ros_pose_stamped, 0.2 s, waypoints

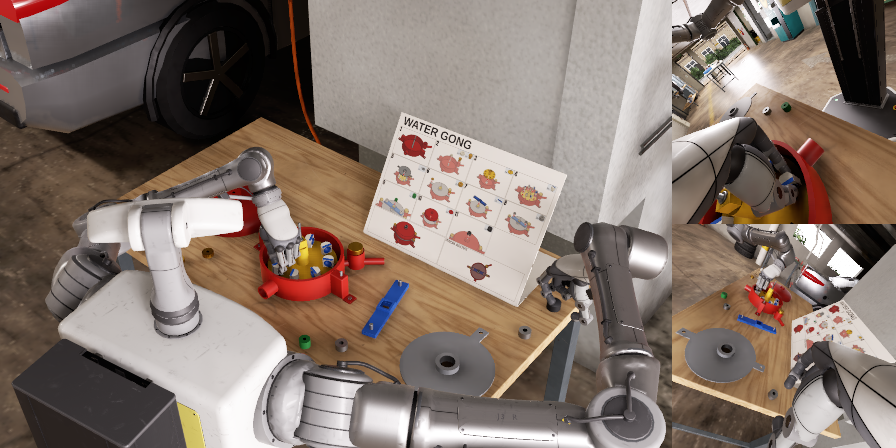R 614 -401 174, 0 1 -100, 39 92 0, 24, tips 15 23 122, 17 78 124, 7 47 80, -11 44 72. L 569 216 51, 2 4 -100, 43 90 4, 5, tips 16 -34 134, 17 -62 135, 7 -47 73, -11 -45 64. Base. Camera -535 -661 1273, 66 43 -62, 52 -85 -3
right_pose: {position: {x: 0.6136, y: -0.4005, z: 0.1738}, orientation: {x: -0.199, y: -0.980, z: -0.003, w: 0.001}}
right_gripper: {position: 0.0238}
right_thumb: {thumb_x: 0.0151, thumb_y: 0.0225, thumb_z: 0.1218}
right_index: {index_x: 0.0172, index_y: 0.0782, index_z: 0.1236}
right_middle: {middle_x: 0.0069, middle_y: 0.0468, middle_z: 0.0802}
right_ring: {ring_x: -0.0107, ring_y: 0.0439, ring_z: 0.0715}
left_pose: {position: {x: 0.5694, y: 0.2161, z: 0.0513}, orientation: {x: 0.221, y: 0.975, z: 0.022, w: 0.005}}
left_gripper: {position: 0.0046}
left_thumb: {thumb_x: 0.0158, thumb_y: -0.0341, thumb_z: 0.1341}
left_index: {index_x: 0.0174, index_y: -0.0622, index_z: 0.1353}
left_middle: {middle_x: 0.0073, middle_y: -0.0475, middle_z: 0.0730}
left_ring: {ring_x: -0.0105, ring_y: -0.0447, ring_z: 0.0641}
base: {forward: 0.0000, left: 0.0000, turn_left: 0.000}

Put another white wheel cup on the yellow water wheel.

right_pose: {position: {x: 0.6132, y: -0.4002, z: 0.1741}, orientation: {x: -0.199, y: -0.980, z: -0.003, w: 0.001}}
right_thumb: {thumb_x: 0.0144, thumb_y: 0.0225, thumb_z: 0.1217}
right_index: {index_x: 0.0172, index_y: 0.0784, index_z: 0.1236}
right_middle: {middle_x: 0.0069, middle_y: 0.0468, middle_z: 0.0803}
right_ring: {ring_x: -0.0107, ring_y: 0.0439, ring_z: 0.0716}
left_pose: {position: {x: 0.5649, y: 0.2027, z: 0.0512}, orientation: {x: 0.106, y: 0.994, z: 0.019, w: 0.005}}
left_gripper: {position: 0.0000}
left_thumb: {thumb_x: 0.0158, thumb_y: -0.0399, thumb_z: 0.1324}
left_index: {index_x: 0.0181, index_y: -0.0571, index_z: 0.1337}
left_middle: {middle_x: 0.0072, middle_y: -0.0474, middle_z: 0.0728}
left_ring: {ring_x: -0.0105, ring_y: -0.0447, ring_z: 0.0640}
base: {forward: 0.0002, left: 0.0000, turn_left: 0.000}
